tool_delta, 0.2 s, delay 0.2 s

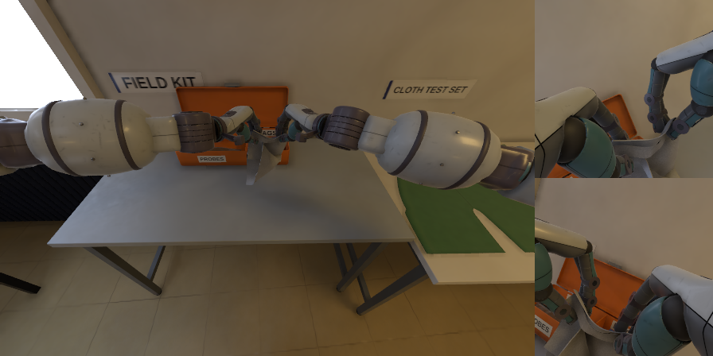R 49 356 558, -37 85 38, -23 -48 85, 0, tips 21 49 152, 29 69 154, 6 69 153. L -40 361 553, 36 85 38, -21 47 -86, 0, tips 22 -50 153, 30 -70 154, 6 -70 154. Base. Head 0 45. Camera 1446, 0 71 71, 100 0 0

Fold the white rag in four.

R505488495509502504500t503518493i500488495m500494498 L505512495491502496500t502480492i499514494m500507497 B500500500
